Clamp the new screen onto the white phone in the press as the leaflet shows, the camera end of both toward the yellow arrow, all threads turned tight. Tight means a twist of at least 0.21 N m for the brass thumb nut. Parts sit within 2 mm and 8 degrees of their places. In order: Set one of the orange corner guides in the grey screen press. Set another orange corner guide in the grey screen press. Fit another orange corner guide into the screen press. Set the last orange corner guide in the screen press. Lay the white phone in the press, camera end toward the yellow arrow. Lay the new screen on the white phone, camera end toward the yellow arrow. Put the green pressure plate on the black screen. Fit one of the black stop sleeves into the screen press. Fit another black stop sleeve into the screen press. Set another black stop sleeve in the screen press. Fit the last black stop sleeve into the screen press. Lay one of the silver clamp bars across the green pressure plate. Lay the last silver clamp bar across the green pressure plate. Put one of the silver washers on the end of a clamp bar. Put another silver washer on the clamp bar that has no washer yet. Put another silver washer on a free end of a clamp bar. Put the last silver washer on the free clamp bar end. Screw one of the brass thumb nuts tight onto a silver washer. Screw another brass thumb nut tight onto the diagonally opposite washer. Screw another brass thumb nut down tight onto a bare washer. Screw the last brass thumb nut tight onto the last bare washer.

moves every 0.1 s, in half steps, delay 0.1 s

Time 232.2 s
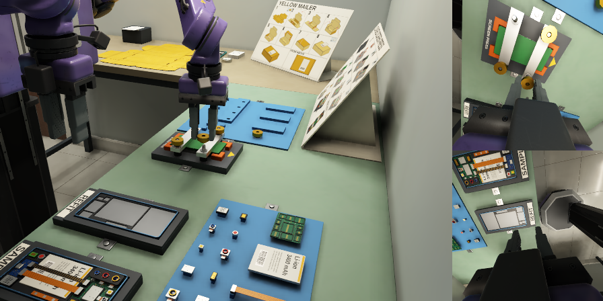C528 R438567384500600500405500532033e365506344 L491587430500600500599500487027e462493499

L501512502e492498486
L500514500e490498485
L499514498e492500486
L500514500e493500488
hold
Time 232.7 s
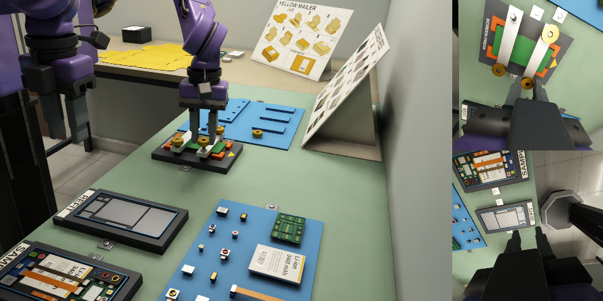C528 R438567384500600500405500532033e365506344 L491589430500600500599500487027e461493496

hold
hold
hold
L500504500500548500500
L500508500500598500500
L500508500500634500500e535532530
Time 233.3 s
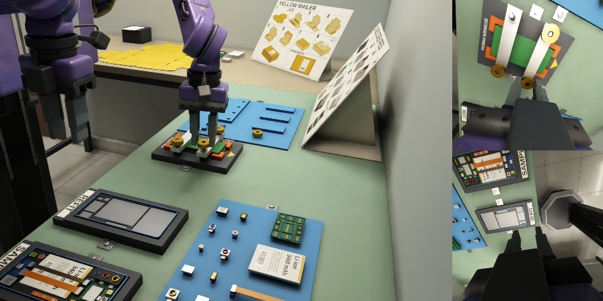C528 R438567384500600500405500532033e365506344 L491591430500600500598500482027e461493496

L500506500500646500500e538538533
L500506500500650500500
L500506500500652500500e534542532
L500506500500652500500
L500506500501652502500e530546527
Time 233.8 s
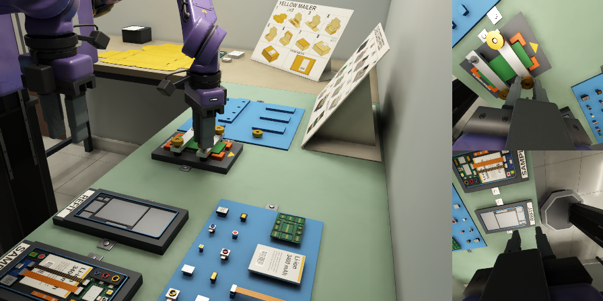C528 R438567384500600500405500532033e365506344 L491591430500600500535500406027e467499502

L499506498501650502500
L499506498501650502500e524548523
L499506498500652500500
L499506498500652500500e520552520
L499506498500652500500
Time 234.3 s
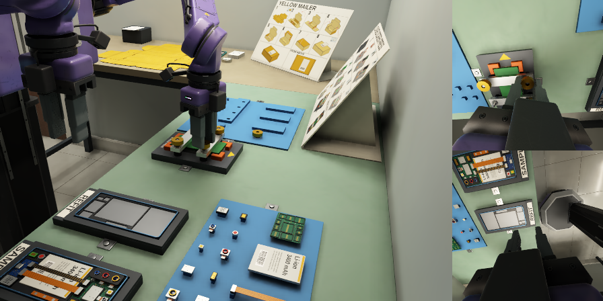C528 R438567384500600500405500532033e365506344 L491591430500600500433500426027e473508507

L499506498501652502500
L499506498501652502500e511546513
L499506498501652502500
L499506496499650503500e509546512
L499506496499650503500
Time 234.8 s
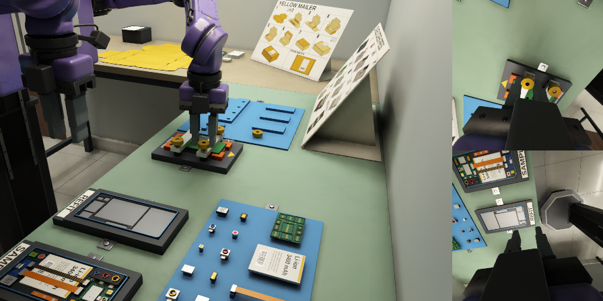C528 R438567384500600500405500532033e365506344 L491591430500600501404500526027e475517510

L499506496498652501500e507546506
L497506497498652501500
Re500500500 L497506499500652500500e503546507
L497506499500652500500
L497506499501652502500e500548504
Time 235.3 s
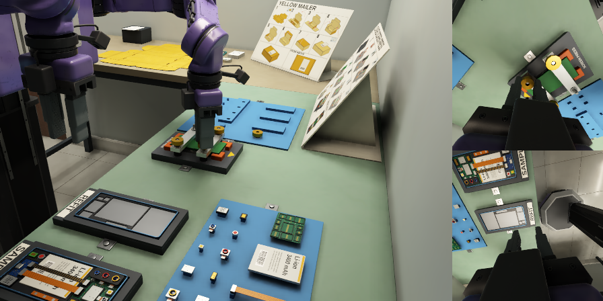C528 R438567384500600500405500532033e365506344 L491591430500600500479500598027e477525512

L497506499501652502500
L497506499501652502500
L497506499500652500500e497540503
L497506499500652500500
L497506499501652502500e494540502
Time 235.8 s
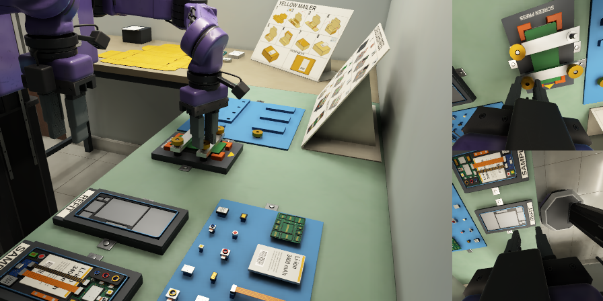C528 R438567384500600500405500532033e365506344 L491591430501600500578499562027e476532512

L498506501501650502500
L498506501501642502500e493540498
L500506500500602500500
L500506500500556500500
hold
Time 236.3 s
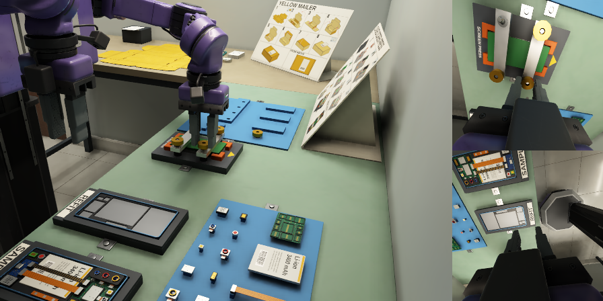C528 R438567384500600500405500532033e365506344 L491591430501600500594500466027e475540512

hold
hold
hold
L500506500500500500510
L500506500500500500508
hold
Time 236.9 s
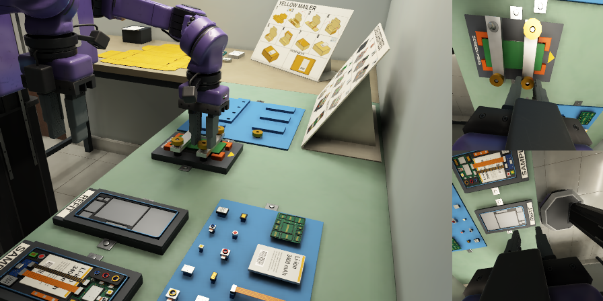C528 R438567384500600500405500532033e365506344 L491591430501600500591499458034e475540512

hold
L498498501500474500500e500500500
L498500501500428500500
L500500500500386500500e504480499
L500500500500362500500
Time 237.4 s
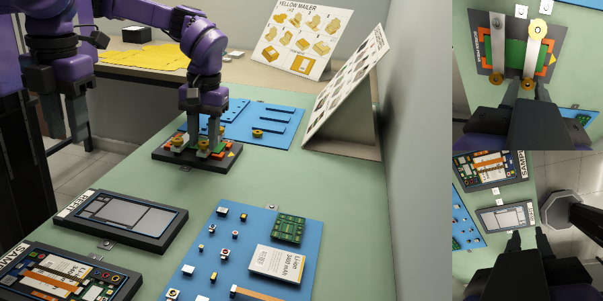C528 R438567384500600500405500532033e365506344 L491592430500600500596500471035e475540512

L500498500498354501500e505472502
L500498500498350501500
L500500500500350500500e503470501
L501500502500350500500
L500500500500350500500e502468499
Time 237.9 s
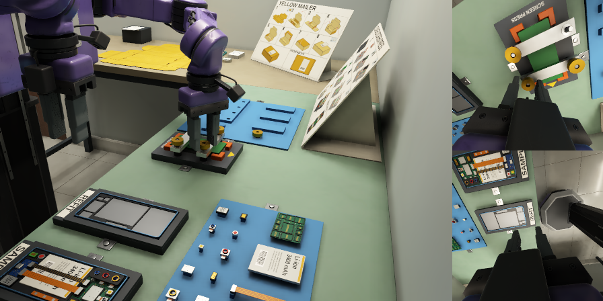C528 R438567384500600500405500532033e365506344 L491592430500600500573500568035e476534512

L500500500500352500500
L500498500500352500500e500466496
L500498500500350500500
L500500500500350500500e498468494
L500500500500350500500
